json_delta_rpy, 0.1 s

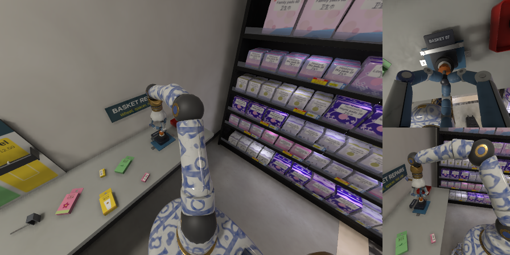R 552 -198 114, 1 0 -100, -66 -75 0, 11, tips 0 -16 132, 10 6 132, -11 7 132. Base. Camera -1 91 651, 53 -53 -66, -71 -71 0

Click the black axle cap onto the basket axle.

{"arm": {"grip": 0.00, "index": {"index_x": 0.7, "index_y": -1.1, "index_z": 0.5}, "middle": {"middle_x": 0.3, "middle_y": -1.5, "middle_z": -0.2}}}
